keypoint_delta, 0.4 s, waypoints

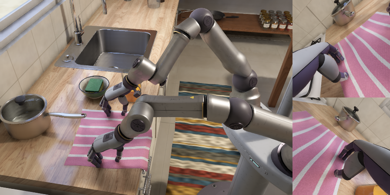R -131 765 841, -1 100 0, -100 -1 4, 45, tips 16 21 137, 25 82 138, 5 83 138, -15 83 134. L -136 765 599, 0 100 0, 100 0 -4, 45, tips 16 -20 137, 25 -82 138, 6 -82 137, -15 -83 134. Camera 781, 0 63 78, 100 0 0

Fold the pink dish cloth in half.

R500504500490500501509500500t500505500i500495500m500495500r500495500 L499505500493499500512500500t500495500i499506500m500504501r500506500
